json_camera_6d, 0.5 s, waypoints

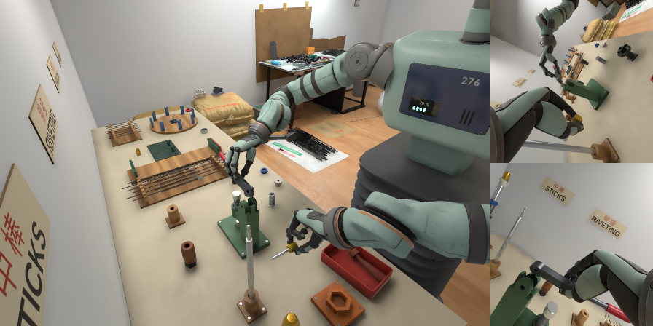R -17 33 665, -19 98 7, -77 -10 -63, 7, tips 13 28 104, 17 48 105, 3 49 105. L 100 163 514, -32 79 52, 51 61 -61, 4, tips 13 -28 104, 13 -52 105, 5 -38 52. Camera 578, -4 -85 -53
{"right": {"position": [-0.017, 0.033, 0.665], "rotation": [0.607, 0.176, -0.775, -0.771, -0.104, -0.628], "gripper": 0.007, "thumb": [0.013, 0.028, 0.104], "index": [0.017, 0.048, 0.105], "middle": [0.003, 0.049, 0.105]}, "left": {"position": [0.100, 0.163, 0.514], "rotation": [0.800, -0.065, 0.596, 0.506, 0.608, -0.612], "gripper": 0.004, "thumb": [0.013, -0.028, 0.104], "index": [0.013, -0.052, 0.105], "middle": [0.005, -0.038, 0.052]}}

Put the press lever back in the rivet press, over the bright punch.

{"right": {"position": [-0.014, 0.046, 0.674], "rotation": [0.583, 0.169, -0.795, -0.792, -0.103, -0.602], "gripper": 0.000, "thumb": [0.015, 0.042, 0.099], "index": [0.017, 0.038, 0.102], "middle": [0.004, 0.045, 0.103]}, "left": {"position": [0.100, 0.163, 0.514], "rotation": [0.800, -0.065, 0.596, 0.505, 0.608, -0.613], "gripper": 0.000, "thumb": [0.013, -0.037, 0.102], "index": [0.014, -0.045, 0.103], "middle": [0.005, -0.038, 0.052]}}
